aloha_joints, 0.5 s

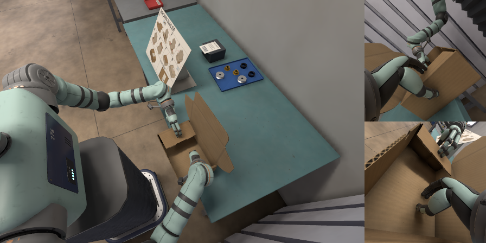R joints 26 18 -27 91 71 -82 -20, 448 -58 795, 8 0 -100, 27 96 2, 24, tips 13 23 103, 18 58 104, 4 60 105. L joints 20 22 -12 89 114 -90 -47, 422 98 849, 2 -49 -87, -5 87 -49, 57, tips 13 -5 104, 18 -74 105, 3 -74 105. Torso joints 287. Base. Camera 323 -265 1589, 17 47 -87, 92 -39 -3
[0.343, 0.387, -0.212, 1.554, 1.996, -1.573, -0.826, 0.71, 0.013, -0.005, 0.104, 0.018, -0.074, 0.105, 0.003, -0.074, 0.105, 0.453, 0.308, -0.475, 1.590, 1.239, -1.429, -0.350, 0.30, 0.013, 0.023, 0.103, 0.018, 0.058, 0.104, 0.004, 0.060, 0.105, 0.287, 0.000, 0.000, 0.000]

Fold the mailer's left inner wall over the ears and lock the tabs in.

[0.344, 0.369, -0.205, 1.544, 1.961, -1.584, -0.820, 0.70, 0.013, -0.005, 0.105, 0.017, -0.074, 0.105, 0.003, -0.075, 0.106, 0.450, 0.306, -0.478, 1.574, 1.234, -1.422, -0.365, 0.35, 0.013, 0.019, 0.104, 0.018, 0.060, 0.105, 0.004, 0.059, 0.105, 0.287, 0.000, 0.000, 0.000]
